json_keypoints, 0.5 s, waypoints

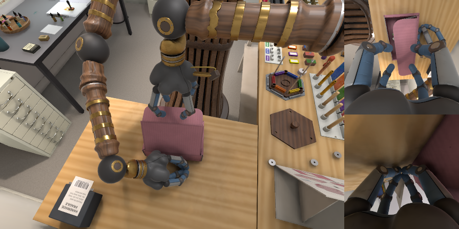R 689 69 27, -34 70 -63, -57 38 73, 4, tips 0 -13 178, 13 0 177, 0 11 178, -12 -1 178. L 546 5 244, 11 1 -99, 64 76 7, 72, tips 0 46 179, 46 0 179, 0 -45 179, -46 0 179. Base. Camera 863 107 728, -50 -18 -85, -26 96 -5
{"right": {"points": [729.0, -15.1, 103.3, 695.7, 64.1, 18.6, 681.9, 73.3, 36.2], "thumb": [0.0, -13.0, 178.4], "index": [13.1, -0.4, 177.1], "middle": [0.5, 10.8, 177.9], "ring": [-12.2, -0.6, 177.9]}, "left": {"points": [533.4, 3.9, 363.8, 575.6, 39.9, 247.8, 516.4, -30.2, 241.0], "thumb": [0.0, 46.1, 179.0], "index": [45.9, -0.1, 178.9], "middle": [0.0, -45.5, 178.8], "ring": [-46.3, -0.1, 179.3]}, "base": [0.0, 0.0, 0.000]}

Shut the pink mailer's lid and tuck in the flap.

{"right": {"points": [726.1, -19.2, 105.5, 692.9, 59.9, 21.0, 681.6, 68.0, 35.4], "thumb": [0.0, -10.2, 177.0], "index": [10.6, 0.5, 176.2], "middle": [0.2, 8.2, 176.6], "ring": [-9.3, -0.3, 176.4]}, "left": {"points": [587.9, -6.7, 337.4, 607.3, 30.1, 215.5, 551.5, -44.6, 219.8], "thumb": [0.0, 46.5, 179.1], "index": [45.0, 0.0, 178.8], "middle": [0.0, -45.8, 178.9], "ring": [-46.1, 0.0, 179.2]}, "base": [-0.3, -0.5, 0.000]}
